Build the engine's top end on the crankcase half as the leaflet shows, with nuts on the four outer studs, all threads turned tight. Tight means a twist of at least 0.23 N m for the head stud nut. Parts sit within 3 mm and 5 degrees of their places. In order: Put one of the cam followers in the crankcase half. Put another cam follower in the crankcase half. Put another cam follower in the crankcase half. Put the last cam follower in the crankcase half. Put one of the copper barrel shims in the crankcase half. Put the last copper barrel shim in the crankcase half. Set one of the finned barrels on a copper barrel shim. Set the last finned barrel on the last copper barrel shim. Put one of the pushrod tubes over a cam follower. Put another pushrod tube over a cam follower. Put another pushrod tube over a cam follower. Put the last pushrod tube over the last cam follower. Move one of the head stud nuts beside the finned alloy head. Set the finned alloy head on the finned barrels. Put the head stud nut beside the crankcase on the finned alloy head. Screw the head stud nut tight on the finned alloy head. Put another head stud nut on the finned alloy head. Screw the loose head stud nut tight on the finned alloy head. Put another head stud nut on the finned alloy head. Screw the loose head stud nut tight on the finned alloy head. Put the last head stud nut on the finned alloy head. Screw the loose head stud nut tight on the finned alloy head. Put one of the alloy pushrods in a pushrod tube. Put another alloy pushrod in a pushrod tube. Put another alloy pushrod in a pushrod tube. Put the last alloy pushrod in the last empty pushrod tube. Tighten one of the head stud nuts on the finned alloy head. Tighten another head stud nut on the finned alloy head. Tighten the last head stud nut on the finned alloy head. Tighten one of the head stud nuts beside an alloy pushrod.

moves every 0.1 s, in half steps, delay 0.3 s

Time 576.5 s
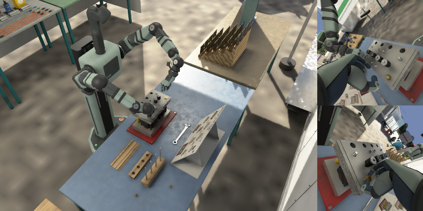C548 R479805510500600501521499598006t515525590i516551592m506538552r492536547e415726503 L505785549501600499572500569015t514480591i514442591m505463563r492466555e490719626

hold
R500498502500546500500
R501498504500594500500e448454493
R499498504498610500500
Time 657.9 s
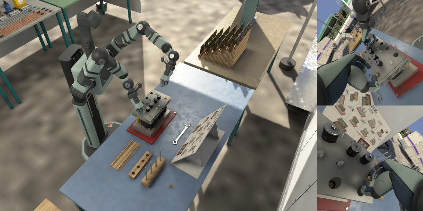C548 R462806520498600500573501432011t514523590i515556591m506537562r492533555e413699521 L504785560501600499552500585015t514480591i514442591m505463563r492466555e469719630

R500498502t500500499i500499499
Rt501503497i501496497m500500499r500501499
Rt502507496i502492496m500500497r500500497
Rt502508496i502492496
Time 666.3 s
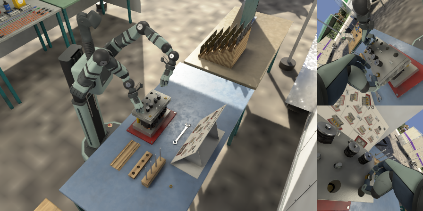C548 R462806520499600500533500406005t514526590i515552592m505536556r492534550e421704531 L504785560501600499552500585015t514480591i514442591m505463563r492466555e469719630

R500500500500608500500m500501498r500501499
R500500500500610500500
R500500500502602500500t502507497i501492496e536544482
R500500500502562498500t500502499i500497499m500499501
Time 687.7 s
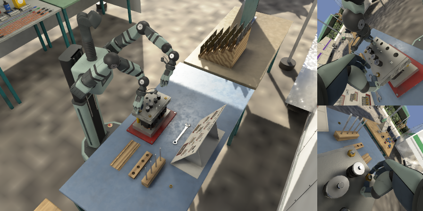C548 R463806521500600500456500410014t514521590i514558591m506537562r491534555e429712533 L504785560501600499552500585015t514480591i514442591m505463563r492466555e469719630

R496452497
R495452493500494500500i500499500
R494464485500486500500
R492482472500476500500
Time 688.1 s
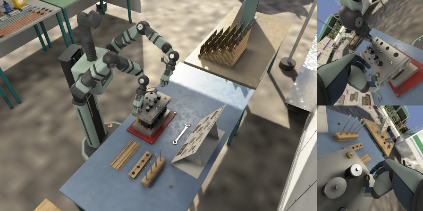C548 R463801520500600500456500410014t514521590i514558591m505537562r491534555e426709534 L504785560501600499552500585015t514480591i514442591m505463563r492466555e469719630

R492496464500468500500
R490500460500464500500
R489502458500462500500
R488502460500462500500
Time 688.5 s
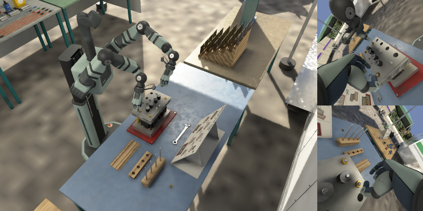C548 R462796515499600500472500404013t514521590i514558591m506537562r491534555e421704532 L504785560501600499552500585015t514480591i514442591m505463563r492466555e469719630

R490500462500464498500
R490500460500464498500
R490502460500464500500
R490502460500464500500
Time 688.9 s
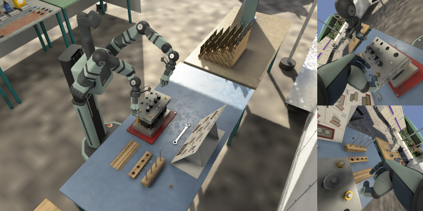C548 R460797506499600500501500400013t514521590i514558591m506537562r491534555e415700524 L504785560501600499552500585015t514480591i514442591m505463563r492466555e469719630

R488500460500464500500
R488500460500464500500
R490502460500464498500e469502440
R490502460498464498500e466504436
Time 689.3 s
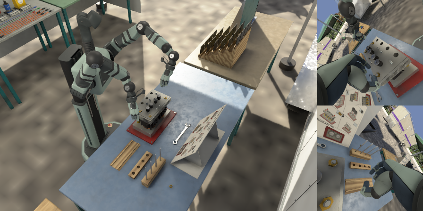C548 R458798497499600501529501404013t514521590i514558591m506537562r491534555e409698515 L504785560501600499552500585015t514480591i514442591m505463563r492466555e469719630

R488500460498464500500
R490500460500464500500
R490500460500464500500
R488502460500464500500
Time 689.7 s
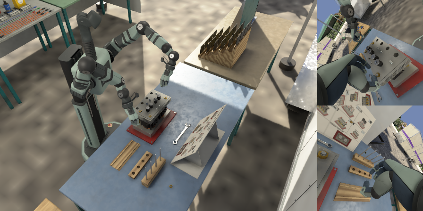C548 R456798489499600500555501416013t514521590i514558591m506537562r491534555e400698502 L504785560501600499552500585015t514480591i514442591m505463563r492466555e469719630

R488502460498464500500
R491502458498464500500
R490502460500464500500
R489500466500468500500
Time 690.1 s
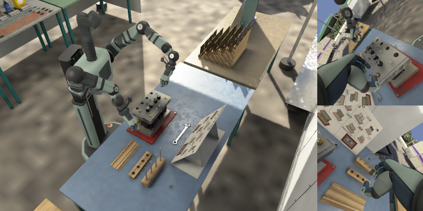C548 R455799480500600500576501435013t514521590i514558591m506537562r491534555e387703487 L503785560501600499552500585015t514480591i514442591m505463563r492466555e469719630

R492500472500472502500e444566434
R493500479500476502500e443606414
R493502481500480500500e454614425
R492502485500486500500e473590453
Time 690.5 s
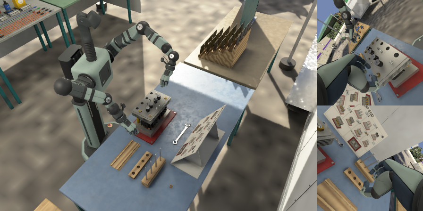C548 R454799472500600501590501456013t514521590i514558591m506537562r491534555e373713473 L503785560501600499552500585015t514480591i514442591m505463563r492466555e469719630

R495500493e491544478
hold
hold
hold
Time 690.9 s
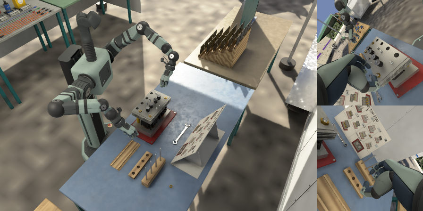C548 R453800468500600501594501466013t514521590i514558591m506537562r491534555e366732462 L503785559501600500552500585015t514480591i514442591m505463563r492466555e469719630

hold
hold
B500496504
B501488512
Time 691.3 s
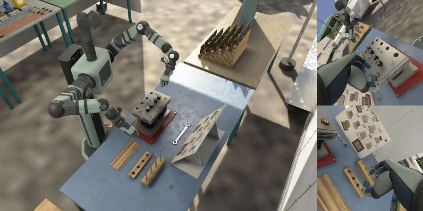C548 R453800469500600501594501465013t514521590i514558591m506537562r491534555e366732462 L504785560501600499552500585015t514480591i514442591m505463563r492466555e469719630

R498498502500498500500 B501478521
B502469530
R495502493 B503461538
B503454545
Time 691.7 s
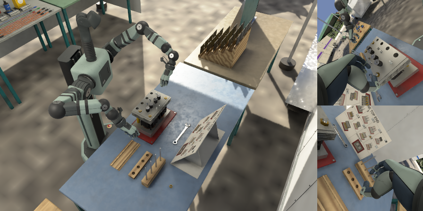C548 R456799468499600500595501469013t514521590i514558591m506537562r491534555e369732457 L503785561501600499549500587015t514480591i514442591m505463563r492466555e466719629

B504448551
B505444555
B505442557
B505442557
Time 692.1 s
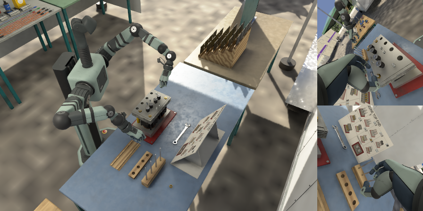C548 R466800459499600501598501483013t514521590i514558591m506537562r491534555e382732438 L501785558501600500537500593015t514480591i514442591m505463563r492466555e455719621

B505443556
B504446553
B504450549
B504456543
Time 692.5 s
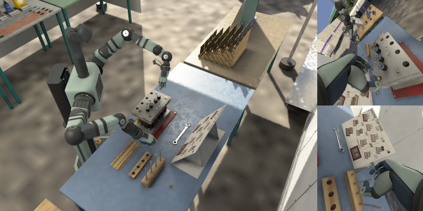C548 R482800452499600501600501500013t514521590i514558591m506537562r491534555e403732416 L499785555501600500520500598015t514480591i514442591m505463563r492466555e442719609

B503464536
B501472527
B500482518
B500491509
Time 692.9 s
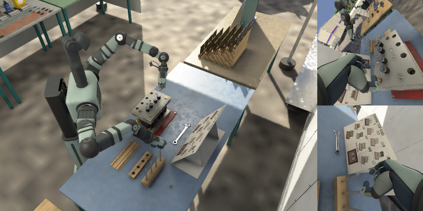C548 R495800448499600501599501514013t514521590i514558591m506537562r491534555e421732402 L498785552501600500506500600015t514480591i514442591m505463563r492466555e434719599

hold
hold
hold
hold
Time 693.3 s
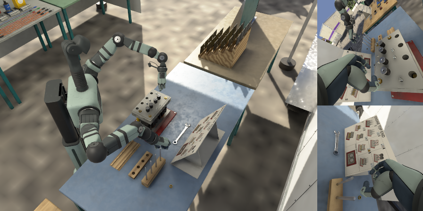C548 R498800447499600500598501517013t514521590i514558591m506537562r491534555e426732399 L497785552501600500503500600015t514480591i514442591m505463563r492466555e432719596

hold
hold
hold
hold
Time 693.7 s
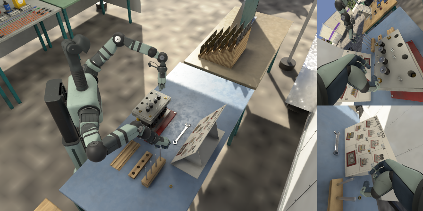C548 R498800448499600501599501517013t514521590i514558591m506537562r491534555e426732399 L497785552501600500503500600015t514480591i514442591m505463563r492466555e432719596

R502510488500490500500e498532486
R509522471500480500500e495570471
R513532456500474500500e491590468
R517538446500468500500e492588476
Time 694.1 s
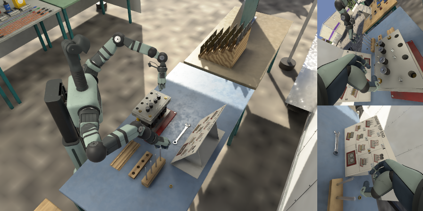C548 R498801447499600500598501520013t514521590i514558591m506537562r491534555e425735397 L497785552501600500503500600015t514480591i514442591m505463563r492466555e432719596

R519542444500464500500e496570487
R517542446498464500500e503542496
R517542446498464500500
R519540448500464500500
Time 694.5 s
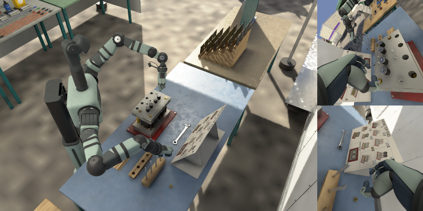C548 R503809436499600501590500543013t514521590i514558591m506537562r491534555e423754392 L497785552501600500503500600015t514480591i514442591m505463563r492466555e432719596

R519540448500462498500
R518542452498462498500
R515546460498464498500
R511552469500464498500
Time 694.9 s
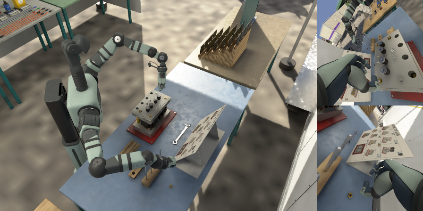C548 R508819424499600501575500566013t514521590i514558591m506537562r491534555e426753393 L497785552501600500503500600015t514480591i514442591m505463563r492466555e432719596

R505558481500464500500
R501564492500464500500
R498564498500466498500
R498562502500468498500
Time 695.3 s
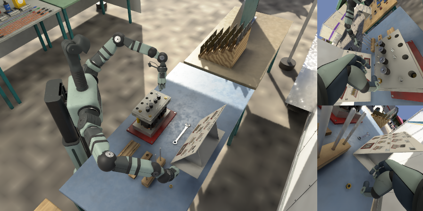C548 R511831416499600501554500584013t514521590i514558591m506537562r491534555e438750399 L497785552501600500503500600015t514480591i514442591m505463563r492466555e432719596

R495550503500474500500
R495534503500482500500
R496516501
R498502502500498498500
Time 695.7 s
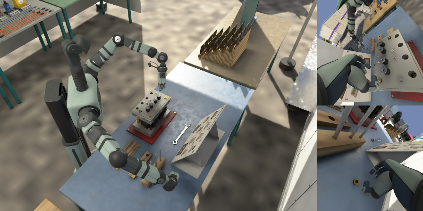C548 R511845416499600501532499595013t514521590i514558591m506537562r491534555e448757405 L497785552501600500503500600015t514480591i514442591m505463563r492466555e432719596

hold
hold
hold
hold
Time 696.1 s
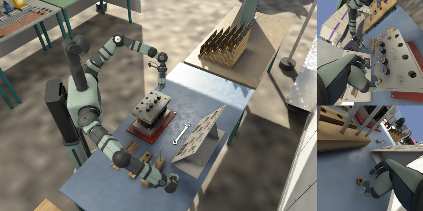C548 R511847416500600501528499596013t514521590i514558591m506537562r491534555e449759406 L497785552501600500503500600015t514480591i514442591m505463563r492466555e432719596

R497496504
hold
hold
R496496501
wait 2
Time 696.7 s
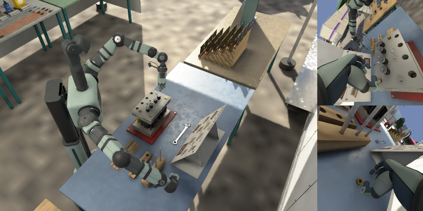C548 R511847416500600501528499596013t514521590i514558591m506537562r491534555e449759406 L497785552501600500503500600015t514480591i514442591m505463563r492466555e432719596

R496502501498492500500
R496506501498484500500
R496508499500478500500
R494510499500476502500
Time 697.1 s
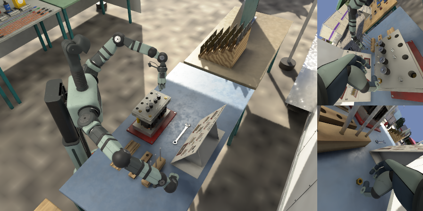C548 R511847416500600501526499597013t514521590i514558591m506537562r491534555e450759407 L497785552501600500503500600015t514480591i514442591m505463563r492466555e432719596

R494516499500482500500
R494522499500490500500
R496526501500496500500
R495526503
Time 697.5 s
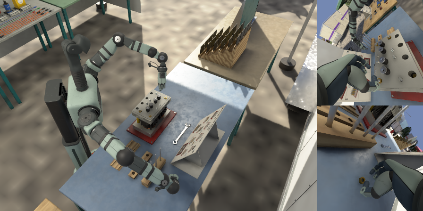C548 R510850415500600501511499599013t514521590i514558591m506537562r491534555e454763410 L497785552501600500503500600015t514480591i514442591m505463563r492466555e432719596

R496516501
hold
hold
Rt501501500i500499500
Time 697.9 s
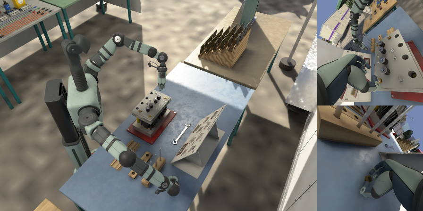C548 R510856415499600501509499600013t514521590i514558591m506537562r491534555e455769412 L497785552501600500503500600015t514480591i514442591m505463563r492466555e432719596

Rt501505500i501495500
hold
Ri500495500
Rt500502500i500495500
Rt500497500i500499500
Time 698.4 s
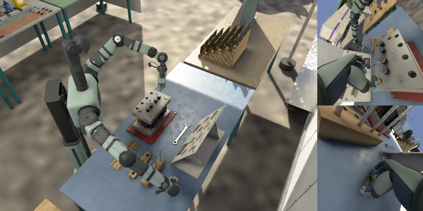C548 R510856415499600501509499600008t515524590i515554591m506537562r491534555e455769412 L497785552501600500503500600015t514480591i514442591m505463563r492466555e432719596

Rt500501498i501497498m500500499
Rt500506497i501494496m500500497r500500497
R498496502t501509496i502493496
R498488502t501508497i501493497m500500497
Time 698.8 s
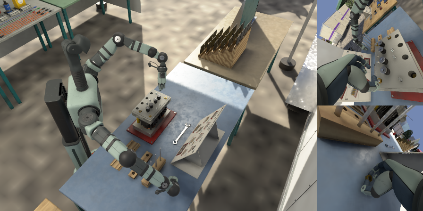C548 R510856415499600501509499600008t514523590i515552591m506537562r491534555e455769412 L497785552501600500503500600015t514480591i514442591m505463563r492466555e432719596

R498478502t501509497i501491497m500500497r500500498
R498476502r500500498
R498478502i502491496m500500497r500500498
Rt501510496i502491495r500500498
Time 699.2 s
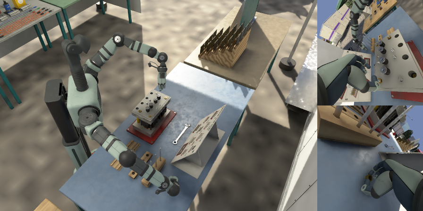C548 R510854415499600501509499600006t515525590i515551591m506537558r491534552e454767412 L497785552501600500503500600015t514480591i514442591m505463563r492466555e432719596

R496494501
Rm500500498r500501498
hold
R498494502 L495500505
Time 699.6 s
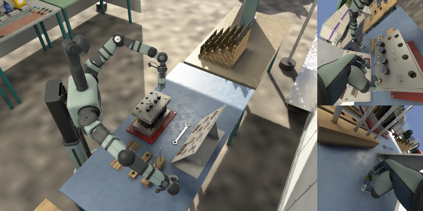C548 R510851415499600501509499600006t515525590i516551592m506537555r491534550e454765411 L497785552501600500503500600015t514480591i514442591m505463563r492466555e432719596

R498470502m500501499r500501499 L488500524
R499444504 L478498549
R498418510 L467498574
R495402519498502500500 L463498589
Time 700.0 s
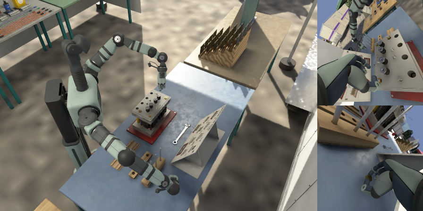C548 R510849415499600501509499600006t515525590i516551592m506537554r491535548e454762411 L496785554501600500503500600015t514480591i514442591m505463563r492466555e431719597

R493398531 L460498595
R493402541500502500500 L460498595
R493412556500504500500e478444500 L462498593
R490422569e478454500 L462500593
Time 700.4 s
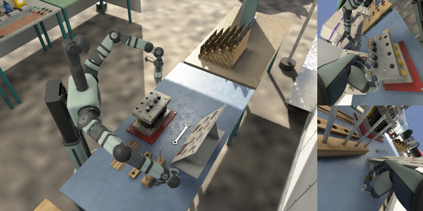C548 R510829419500600500510500600006t515525590i516551592m506538553r491536547e449746409 L489785572501600500503500600015t514480591i514442591m505463563r492466555e422716606

R487434581500502502500e481462503 L463500591
R485446591 L463498585
R484462597500502500500 L471498566
R486470599 L480500545
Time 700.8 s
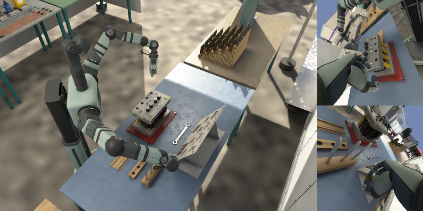C548 R508812433500600500512500599006t515525590i516551592m506538553r491536547e443735408 L481785592501600499503500600015t514480591i514442591m505463563r492466555e414716612

R486476599502502500500 L490500523
R485480601
R483480603502502500500 L498498500
R483480603
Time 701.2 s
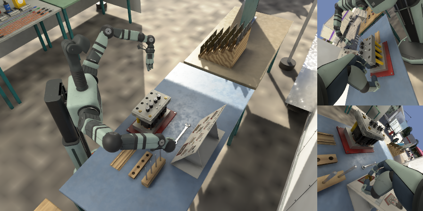C548 R505805455499600499513501599006t515525590i516551592m506538553r491536547e442730410 L477785603501600500503500600015t514480591i514442591m505463563r492466555e411716615

R481480602500502500500
R481480600e526488537
R483478601500502498500e530490541
R483480601
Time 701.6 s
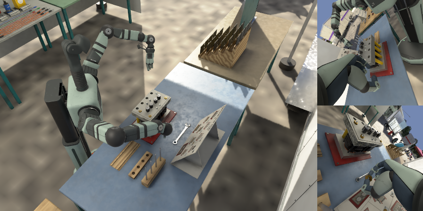C548 R501801478499600499515501599006t515525590i516551592m506538553r491536547e446726417 L477785603501600500503500600015t514480591i514442591m505463563r492466555e411716614

R483480601502502500500
R483480601
R483480603
R481480602502502498500
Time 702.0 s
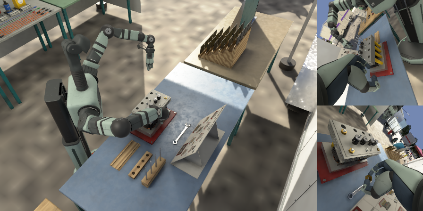C548 R498797500499600499516502599006t515525590i516551592m506538553r491536547e452722427 L477785603501600500503500600015t514480591i514442591m505463563r492466555e411716614

R481480600
R484480599500502500500
R484480599500502500500
R482482598e513500579
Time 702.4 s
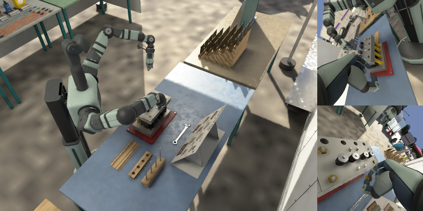C548 R495793523499600499517501599006t515525590i516551592m506538553r491536547e457719443 L477785604501600500503500600015t514480591i514442591m505463563r492466555e411716614

R482486598e511506581
R482494596502502500500e506510584
R484522583502504500500e510522577
R488552561e516534563
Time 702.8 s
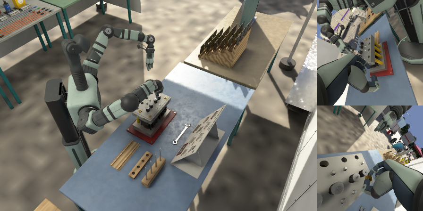C548 R491789545499600498518502598006t515525590i516551592m506538553r491536547e459718461 L477785604501600500503500600015t514480591i514442591m505463563r492466555e411716614

R492556533500502498500e515534541
R496544510
R498524498
hold
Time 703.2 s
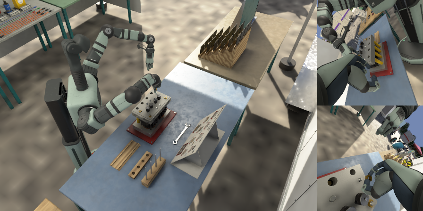C548 R489798560499600498520502598006t515525590i516551592m506538553r491536547e462723475 L477785604501600500503500600015t514480591i514442591m505463563r492466555e411716614

L496498497
hold
hold
R498498498
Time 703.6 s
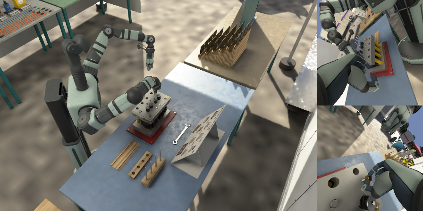C548 R489801560499600499520502598006t515525590i516551592m506538553r491536547e462725475 L477785603501600500503500600015t514480591i514442591m505463563r492466555e411716614

R499498496 L499498496
R499500494 L499498494
hold
hold
hold
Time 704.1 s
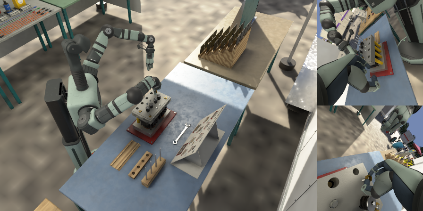C548 R489801560499600499520502598006t515525590i516551592m506538553r491536547e462725475 L477785603501600500503500600015t514480591i514442591m505463563r492466555e411716614

R500504498
R504510499
R502512498
R498510498
R496508497
